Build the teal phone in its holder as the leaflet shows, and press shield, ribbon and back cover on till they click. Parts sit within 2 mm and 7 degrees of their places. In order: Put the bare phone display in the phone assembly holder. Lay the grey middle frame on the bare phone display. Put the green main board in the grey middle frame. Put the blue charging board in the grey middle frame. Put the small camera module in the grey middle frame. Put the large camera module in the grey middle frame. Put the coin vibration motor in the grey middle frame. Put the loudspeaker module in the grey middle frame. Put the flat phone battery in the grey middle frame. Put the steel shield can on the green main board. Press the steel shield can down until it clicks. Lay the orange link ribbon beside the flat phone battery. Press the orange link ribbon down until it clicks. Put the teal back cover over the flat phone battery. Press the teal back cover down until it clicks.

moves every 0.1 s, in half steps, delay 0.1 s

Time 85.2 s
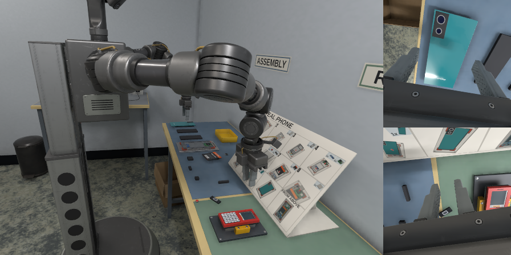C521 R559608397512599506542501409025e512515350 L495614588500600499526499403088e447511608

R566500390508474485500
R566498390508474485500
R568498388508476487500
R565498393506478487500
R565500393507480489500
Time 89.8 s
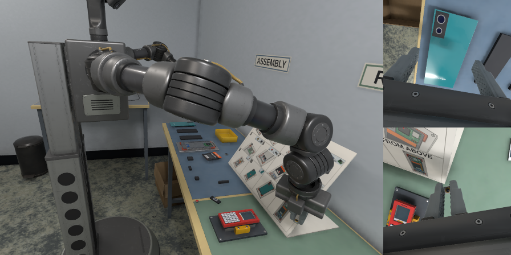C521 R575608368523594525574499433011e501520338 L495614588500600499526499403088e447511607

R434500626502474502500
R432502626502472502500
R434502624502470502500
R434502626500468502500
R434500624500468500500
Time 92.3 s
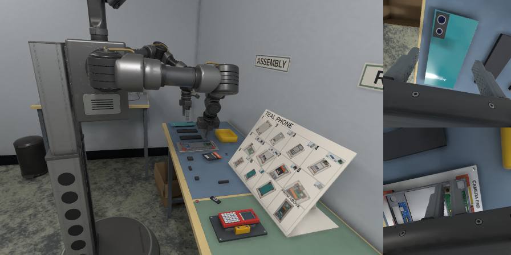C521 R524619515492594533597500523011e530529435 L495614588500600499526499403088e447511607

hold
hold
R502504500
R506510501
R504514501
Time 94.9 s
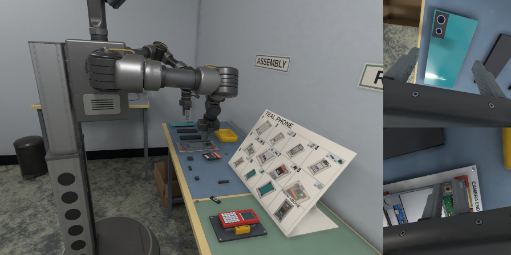C521 R525620515492594533597500523017e530529435 L495614588500600499526499403088e447511607

hold
R511482491500506500511
R522468481498514500500e508470485
R533470473494530499500
R532486470490542499500
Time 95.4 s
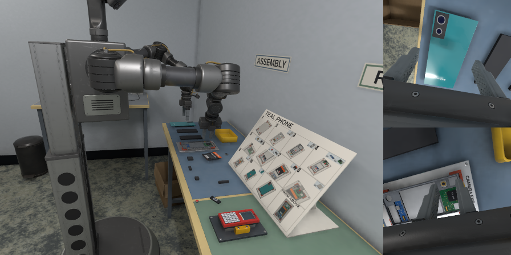C521 R529615512496595532599500513028e531525433 L495614588500600499526499403088e447512608

R533494472488550500500
R531498474488554502500
R529500476488554502500
R525500475488554504500
R523500475488552504500
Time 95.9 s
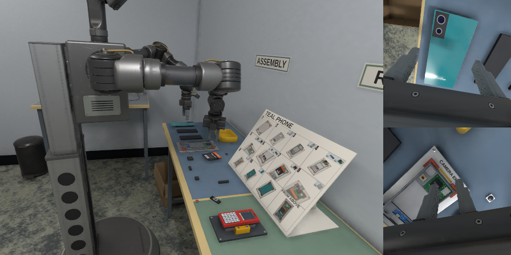C521 R536615505507597521594501467028e531525433 L495614588500600499526499403088e447512608

R521500477488552504500
R521502477489552506500
R521502477489552508500
R523502477491552507500
R521500477491552507500
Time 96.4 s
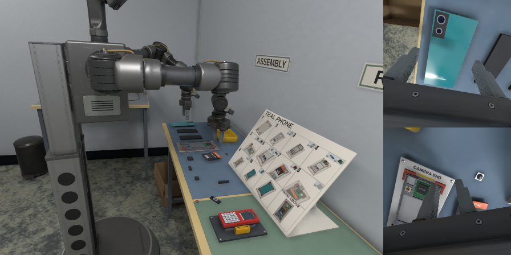C521 R542615499508599508570500428028e530526436 L495614588500600499526499403088e447512608

R521500475493554509500e498488512
R523500475493552511500e498478514
R529502472495552511500e499482506
R528506470495548511500
R531514472497534506500
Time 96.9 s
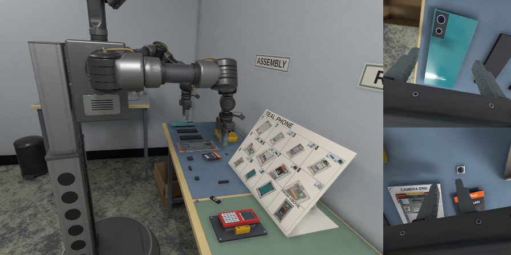C521 R548615492501600501530500405028e529523438 L495614588500600499526499403088e447512608

R525524477498516502500
R514520484
hold
hold
hold
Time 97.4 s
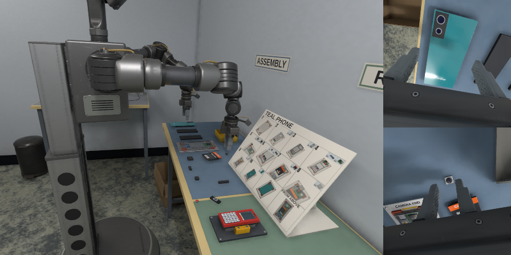C521 R552619489500600500523500403028e529526437 L495614588500600499526499403088e447512608

R499518496500498500500
R499536492500496500500
R497542492
R499532496
R498520500
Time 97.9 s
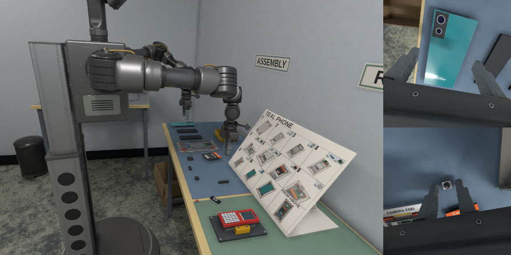C521 R551626488500600500525500403028e529531437 L496614588500600499526499403088e447512608

hold
hold
hold
R500498498500500500484
hold
hold
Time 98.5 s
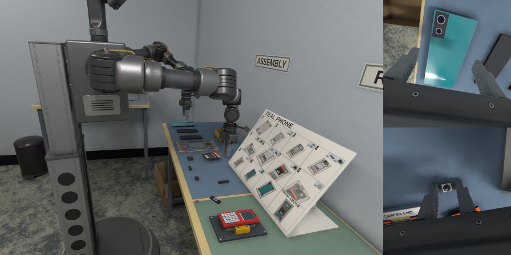C521 R551627488500600500525500403017e529531437 L495614588500600499526499403088e447512608

R500500500
hold
hold
R498478502500500500497
R495454507
R478440529
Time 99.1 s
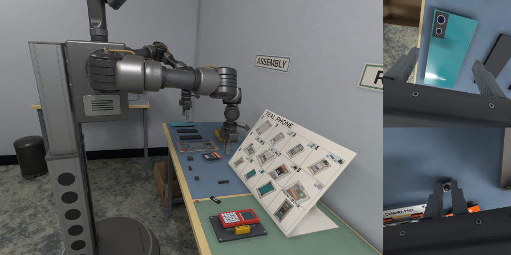C521 R551623488500600500525500403014e529528437 L496614588500600499526499403088e447512608

R457444554e489458538
R436464579500502500500e478464563
R427486592e470484581
R429504588500502500500e464504577
R439510577
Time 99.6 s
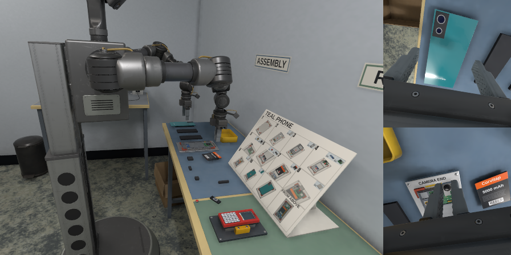C521 R536615507500600500523500403014e523522452 L495614588500600499526499404088e447511607

R458524550
R476530529
R489524511
hold
hold
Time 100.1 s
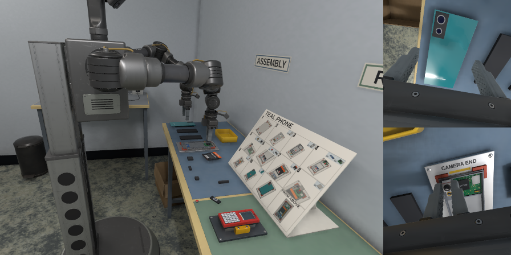C521 R530620515500600500523500403014e519527460 L496614588500600499526499403088e447511607

hold
hold
R498504500
R496508501
R496512499
R498510498
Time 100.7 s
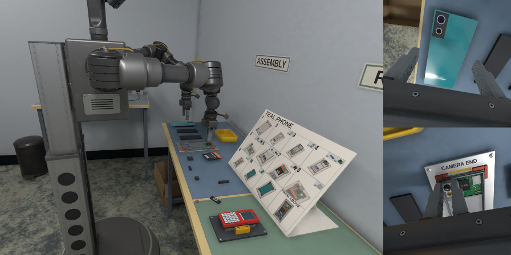C521 R530621515500600500523500403014e519528460 L495614588500600499526499403088e447511607

hold
R500502500
hold
hold
hold
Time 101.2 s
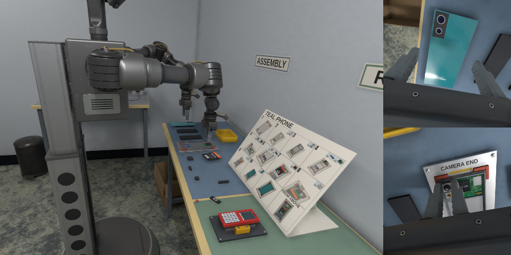C521 R529622515500600500523500403014e519528460 L495614588500600499526499403088e447511607

R500500500500500500506
hold
hold
hold
R500496500
R500486500
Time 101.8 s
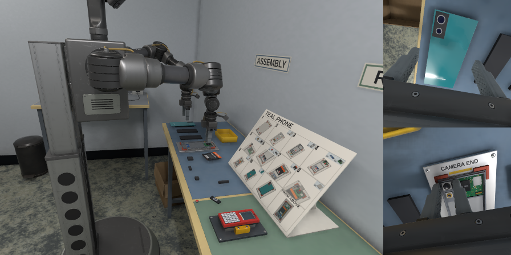C521 R529622515500600500523500403020e519528460 L495614588500600499526499403088e447511607

R500484500
R500490498
R500496498
hold
hold
R500504498500500500480
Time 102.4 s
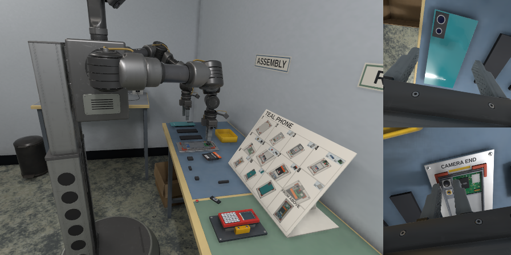C521 R529620515500600500523500403020e519527459 L495614588500600499526499403088e447511607

R497508496
R497508496
R497508496
R499508496
R500510498
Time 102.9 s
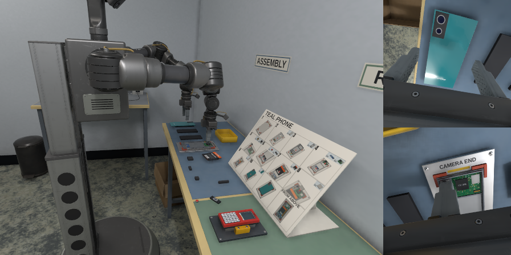C521 R529622514500600500523500403000e519528459 L495614588500600499526499403088e447511607

hold
hold
R500490500
R500482500
R500482500
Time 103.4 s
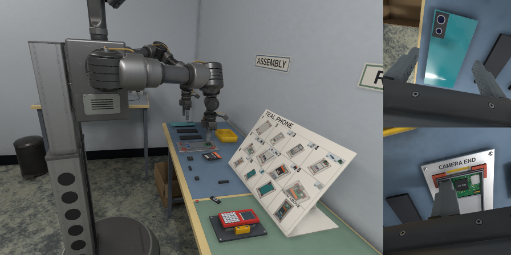C521 R529621514500600500523500403000e520527459 L495614588500600499526499403088e447511607

hold
hold
hold
R499472496500500500525
R498446484e514448480
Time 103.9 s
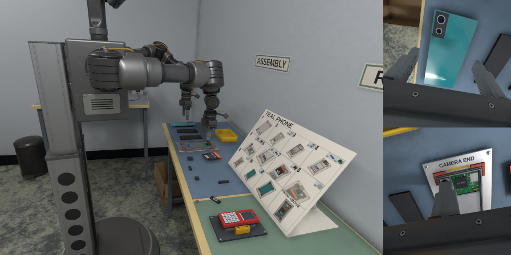C521 R529618513500600500523500403000e520525458 L496614588500600499526499403088e447511607

R493440448e529436446 Le500506500
R486454407e541448412
R482476379
R481492367
R480500365
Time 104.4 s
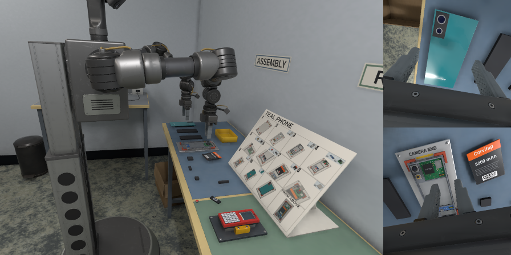C521 R526609491501600500523500403025e529515436 L496614588500600499526499403088e447512608

R480500365
R479500368
R479500368
R478500366e498492379
R481500367
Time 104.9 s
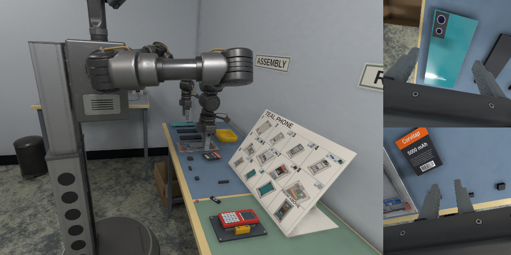C521 R520608457501600501523500403025e533514403 L495614588500600499526499403088e447512608

R481500367
R480500365
R479500368
R479502368
R481502367e432506364
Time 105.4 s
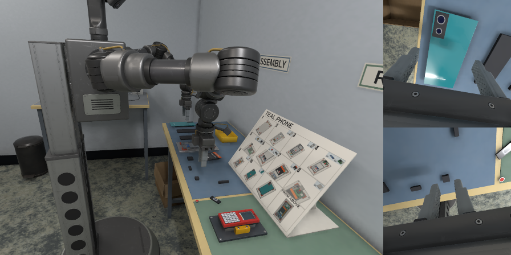C521 R515609423500600501523500403025e524515368 L495614588500600499526499403088e447512608

R481504373
R482520391
R485538417
R493548450
R499546480
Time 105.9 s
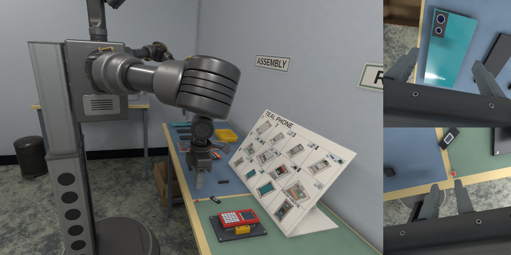C521 R511615399500600501523501403025e507521344 L495614588500600499526499403088e447512608

R501528496
R500510500
hold
hold
hold
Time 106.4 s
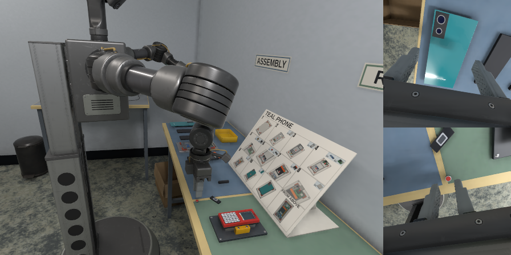C521 R511619398500600500523500403025e507523344 L495614588500600499526499403088e447512608

R502520500
R502538498
R501540496
R501530496
R500518498
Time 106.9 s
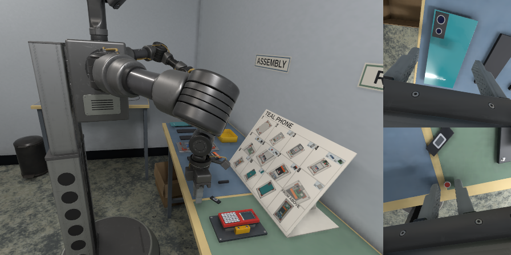C521 R512626397500600500523500403025e508527345 L496614588500600499526499403088e447512608

hold
hold
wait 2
R500500500500500500484
hold
hold
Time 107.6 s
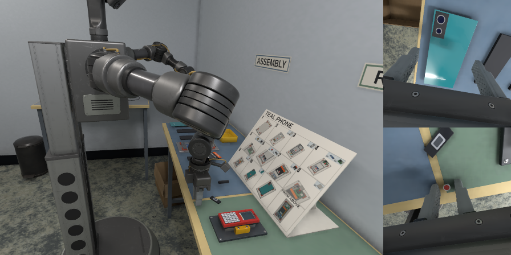C521 R512627397500600500523500403025e508527345 L495614588500600499526499403088e447512608

hold
hold
hold
R500472500
R501444504
R501418524
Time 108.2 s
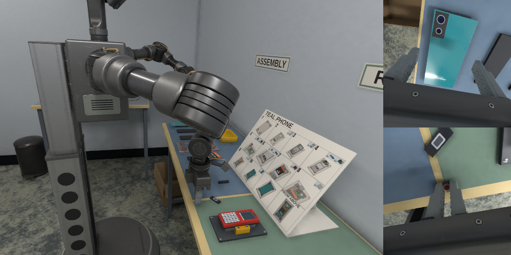C521 R512623397500600500523500403011e507525344 L496614588500600499526499403088e447512608

R500412548
R505436586
R509470618e587466624
R510492636
R511498642
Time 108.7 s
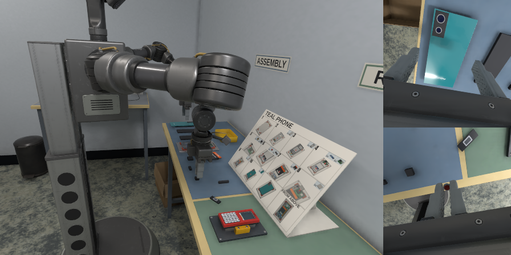C521 R513609417500600500523500403011e523516366 L495614588500600499526499403088e447512608

R508500640
R506500636
R498500635e529496641
R488500635e515488647
R474498637e504476651
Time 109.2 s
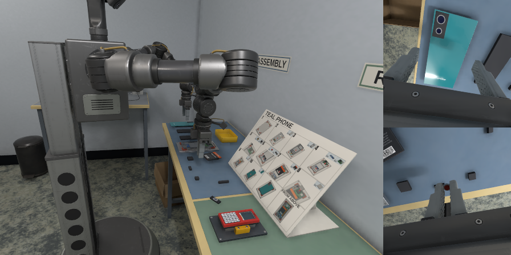C521 R514609452500600500523500403011e533515404 L495614588500600499526499403088e447512608

R461498632e491480648
R451500630e481492644
R448498628
R450500628
R452506623
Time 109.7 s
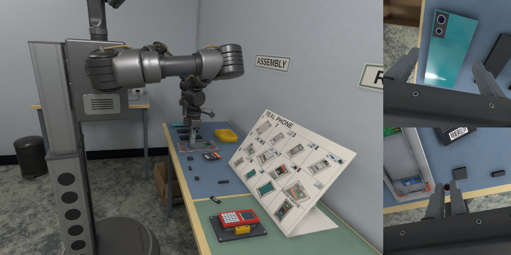C521 R504608486500600500523500403011e528513441 L495614588500600499526499403088e447512608

R459524602
R468544577
R483554543
R496550517
R502530502
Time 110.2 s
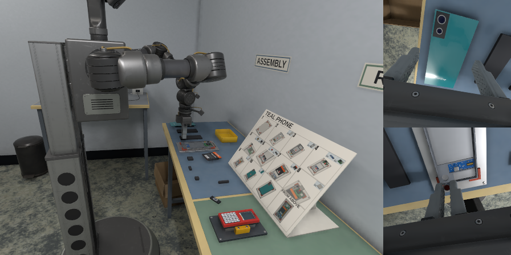C521 R496617506500600499523499403011e520522458 L495614588500600499526499403088e447512608

R500512498
hold
hold
hold
R502508498
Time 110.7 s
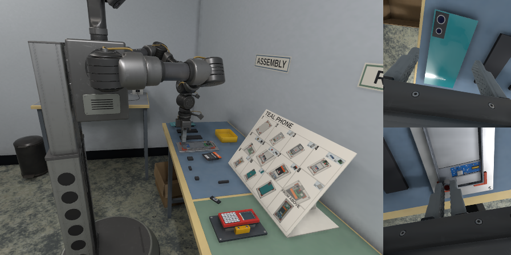C521 R496620506500600500523500403011e520523458 L495614588500600499526499403088e447512608

R502516498
R500514500
R500506500
hold
hold
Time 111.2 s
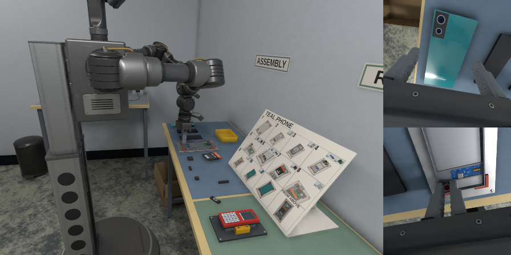C521 R496622506500600500523500403011e520525458 L495614588500600499526499403088e447512608

hold
hold
hold
hold
R500500500500500500506
hold
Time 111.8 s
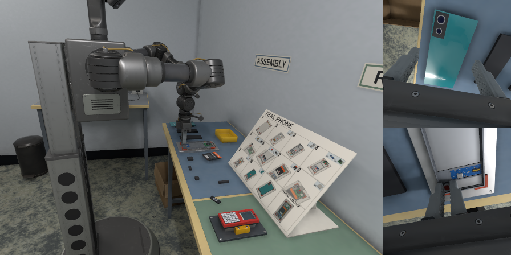C521 R496622506500600500523500403011e520525458 L495614588500600499526499403088e447512608

hold
hold
R500498500
R500490500
R500484500
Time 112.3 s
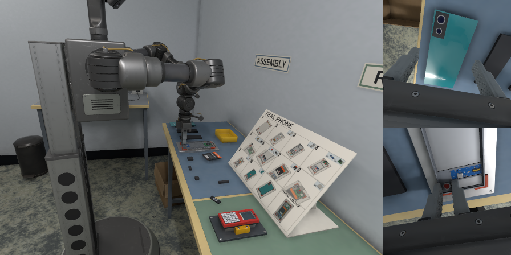C521 R496622506500600500523500403017e520525458 L495614588500600499526499403088e447512608

R500486500
hold
hold
hold
R500504498500500500483
R502508498
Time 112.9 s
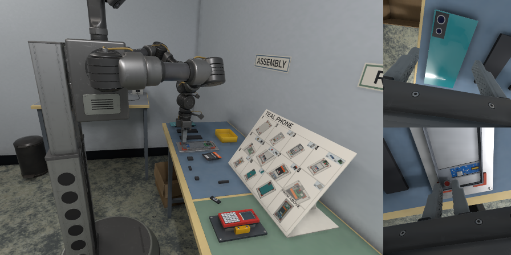C521 R496620506500600500523500403017e520524458 L495614588500600499526499403088e447512608

R504510497
R504510497
R502510498
R500508500
R500506500
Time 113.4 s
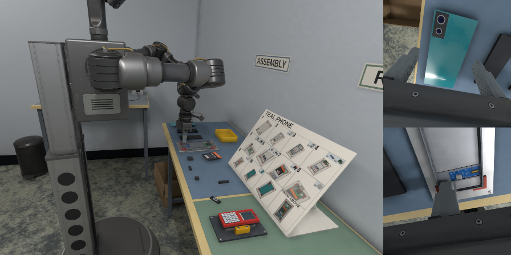C521 R497622506500600500523500403000e520525457 L495614588500600499526499403088e447512608

Re499496504
hold
hold
hold
R500490500
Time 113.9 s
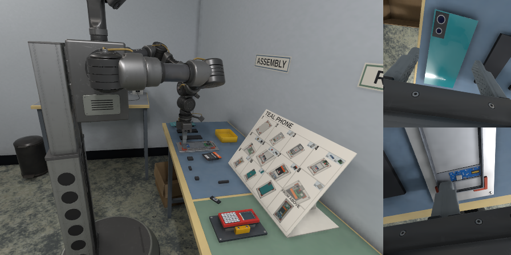C521 R497623506500600500523500403000e520525458 L495614588500600499526499403088e447512608

R500478500
R500480500
hold
hold
hold
R501474496500500500540
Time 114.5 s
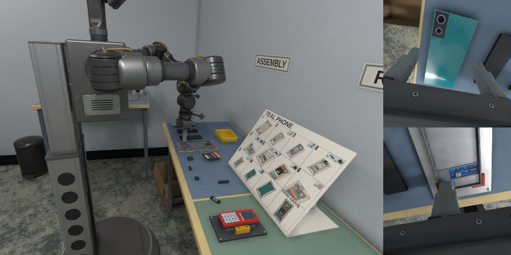C521 R497620506500600500523500403000e520523458 L495614588500600499526499403088e447512608

R504448485500500500540
R514440454500500500540
R522454420500496500540
R532474393500490500527
R537492380500486500500e538480392
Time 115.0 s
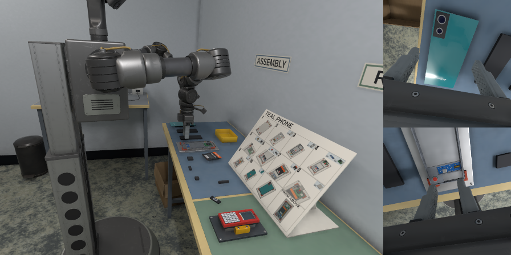C521 R500609495500600500525500403048e527514443 L495614588500600499526499403088e447512608

R536500378498482500500
R536500378498480502500
R536500378500476502500
R536500378500474500500
R536500376500474500500
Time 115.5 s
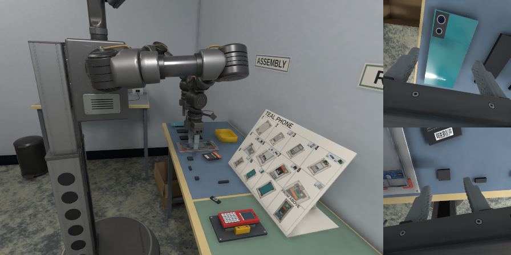C521 R509609464500600501542501409053e533512411 L495614588500600499526499404088e447512608

R536500378498474500500e490494366
R536500378498476500500e480494363
R536500378498476500500e470496363
R536498378500478500500e458500362
R536500378500478498500e449504370
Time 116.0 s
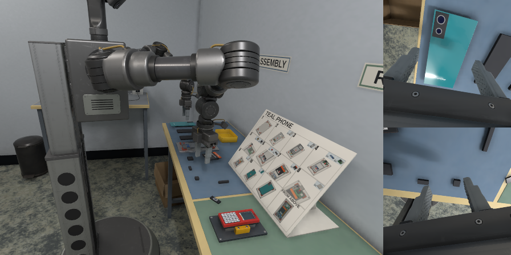C521 R519609432499600500561501421053e527511376 L495614588500600499526499403088e447512608

R537502380500482498500e442504381
R533506385498486500500e439512391
R530520403498492500500e449520416
R523538426e465528446
R513548458
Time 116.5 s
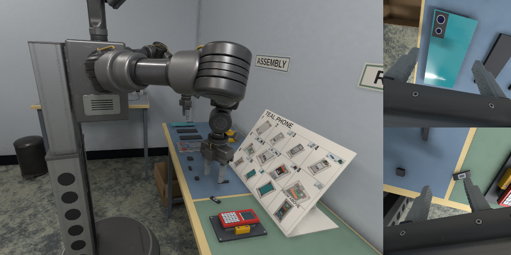C521 R527611404500600500570500429053e513515351 L495614588500600499526499403088e447512608

R506544481
R501528496
hold
hold
hold
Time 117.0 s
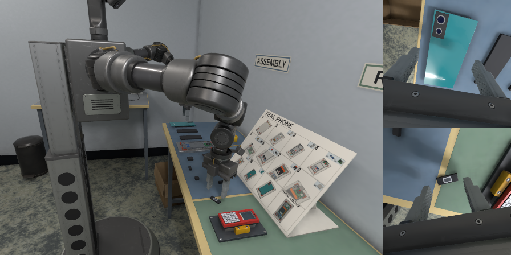C521 R528619400500600500570500429053e513519350 L495614588500600499526499403088e447512608

hold
R500520500500498500500
R500538500500494500500
R498542498
R500530498
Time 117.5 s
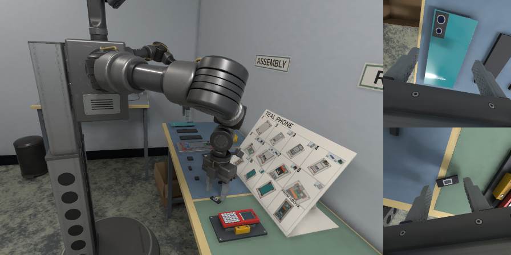C521 R528624400500600500572500430053e514522352 L495614588500600499526499403088e447512608

R500516498
hold
R500500500
hold
hold
R500500500500500500484
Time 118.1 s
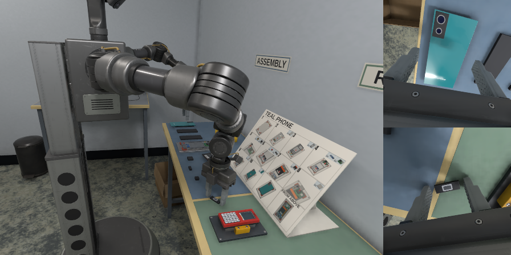C521 R528627400500600500572500430053e514523352 L495614588500600499526499403088e447512608

hold
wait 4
R500500500500500500497
hold
hold
R500476500
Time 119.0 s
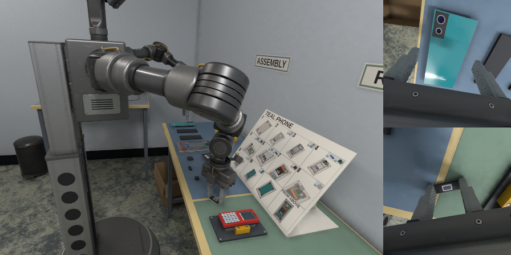C521 R528627400500600500572500430039e514523352 L495614588500600499526499403088e447512608

R498450502
R494424515
R488414534500504500500
R479432569500508500500
R469464601500514500500
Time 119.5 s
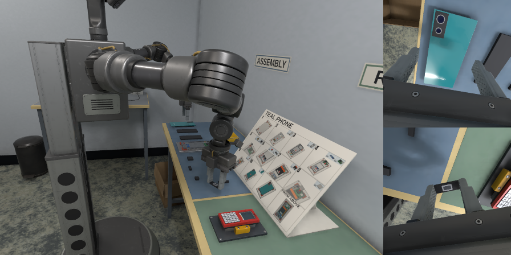C521 R526610407500600500570500428039e515515354 L495614588500600499526499403088e447512608

R463488620500518502500e565482612
R460496626500522502500e564488633
R460500624500526500500e556490638
R460500622500528500500
R459500620500528500500
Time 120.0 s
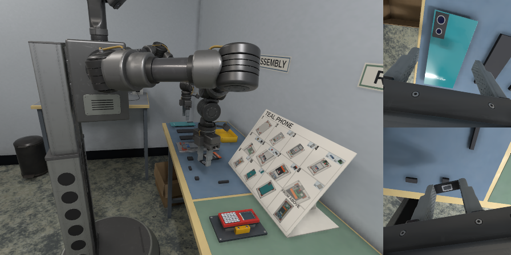C521 R516609438500600500554500416039e530512386 L496614588500600499526499403088e447512608

R460500622500528500500
R462500622500526500500
R462500622502526502500e498498635
R460498622502524500500e489498633
R461498620502522500500e480504626
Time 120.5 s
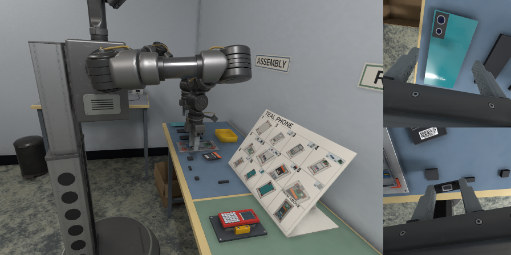C521 R506609469500600500534500406039e532513422 L496614588500600499526499403088e447512608

R459502620500520500500
R465508614500516500500
R470526595
R479546567
R489554536
